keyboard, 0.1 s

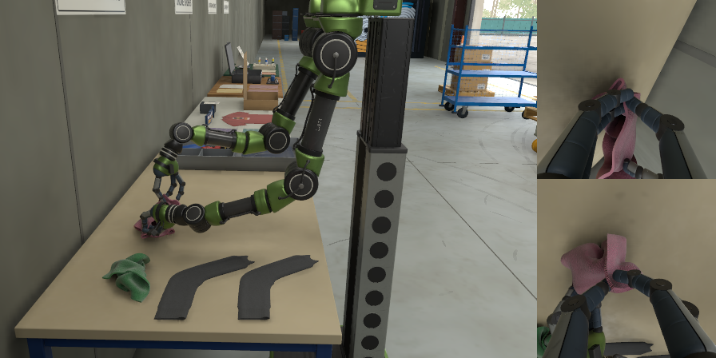R -344 625 1612, 4 100 4, 77 -5 63, 15, tips 0 -22 149, 12 -9 140, -12 29 147. L -398 693 1500, -62 61 50, -70 -71 0, 0, tips 0 7 145, 12 1 146, -12 -6 147. Base. Camera 1556, 1 32 95, 100 -2 0

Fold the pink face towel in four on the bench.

R> x8
